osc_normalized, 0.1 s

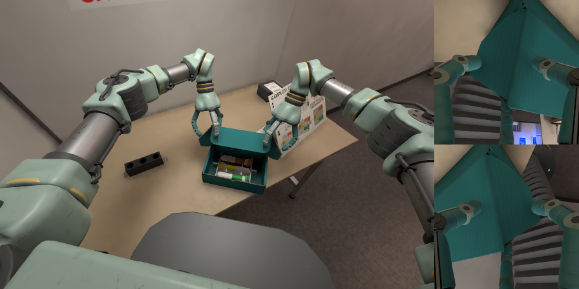R 542 -103 192, -40 22 -89, -86 -41 29, 74, tips 0 -45 146, 39 23 147, -39 22 147. L 550 126 191, -42 -19 -89, 83 -47 -29, 74, tips 0 45 146, 39 -22 147, -39 -23 147. Base. Camera 103 15 666, 63 12 -77, 19 -98 0

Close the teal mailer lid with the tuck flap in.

[-0.001, 0.008, 0.000, 0.030, -0.009, -0.014, 0.09, 0.000, 0.000, 0.000, -0.006, -0.006, -0.006, 0.027, -0.008, -0.007, 0.002, -0.007, 0.000, -0.027, -0.005, 0.014, 0.05, 0.000, -0.006, 0.000, 0.000, 0.000, 0.000, -0.006, -0.006, 0.000, 0.000, 0.000, 0.000]
